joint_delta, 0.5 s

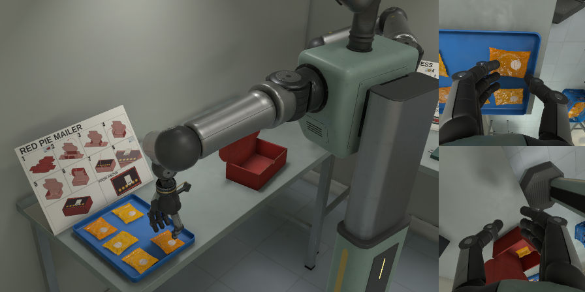R joints 98 53 -118 115 -67 5 -18, 418 -256 134, -13 10 -99, -97 21 15, 30, tips 0 -25 145, 23 23 147, 0 23 146, -23 23 147. L joints 92 101 -124 121 -62 -16 115, 264 487 67, 0 0 -100, -99 -15 0, 42, tips 0 31 145, 23 -29 147, 0 -29 147, -23 -29 147. Torso joints 814. Base. Camera -718 1028 1051, 69 -51 -52, -58 -81 2

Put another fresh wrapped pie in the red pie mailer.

R500500500499500500500500t500499500m500500500r500500500 L494487491493517498502501t500500500i500500501m500500500r500500500 B500500500
